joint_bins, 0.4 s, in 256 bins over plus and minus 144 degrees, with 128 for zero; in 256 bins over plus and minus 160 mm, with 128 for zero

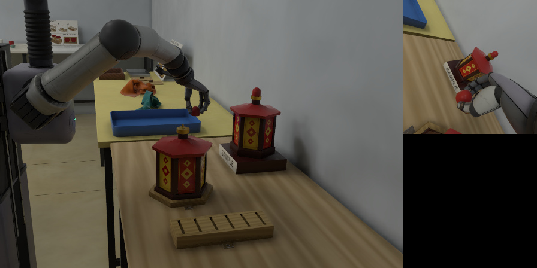R joints 132 19 61 102 -84 -48 56, 501 75 229, 0 -1 -100, 90 44 0, 22, tips 12 21 105, 18 57 106, 3 56 105, -10 50 102. Torso joints 732. Base. Camera 343 -1185 564, 13 94 -31, 99 -13 4

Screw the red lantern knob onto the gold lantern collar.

122 137 136 126 140 126 94 23 128 128 128 128 128 128 128 128 128 128 128 128 128 128 128 128
